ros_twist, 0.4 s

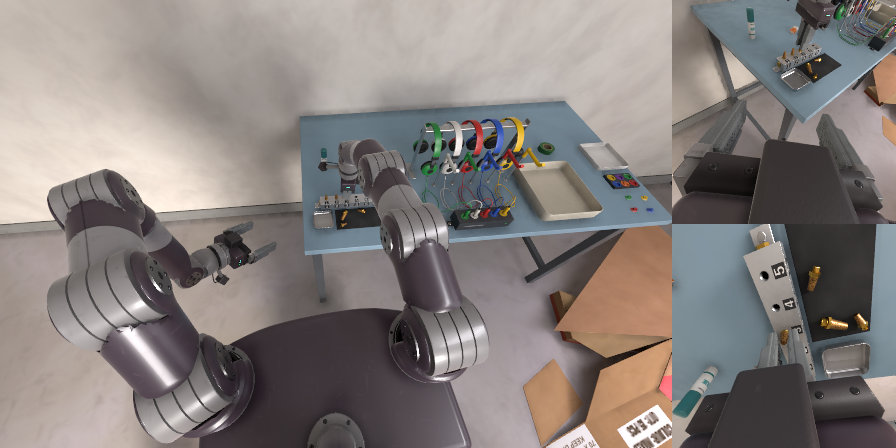R 629 -167 60, 10 0 -99, -97 21 -10, 14. L 444 137 148, 56 -69 -45, -79 -62 -3, 94. Camera 12 -12 842, 53 -10 -84, -18 -98 0

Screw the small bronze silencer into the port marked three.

right_twist: {linear: {x: 0.001, y: -0.002, z: 0.000}, angular: {x: -0.23, y: 0.00, z: 2.12}}
right_gripper: {position: 0.014}
left_twist: {linear: {x: 0.000, y: 0.000, z: 0.000}, angular: {x: 0.00, y: 0.00, z: 0.00}}
left_gripper: {position: 0.094}
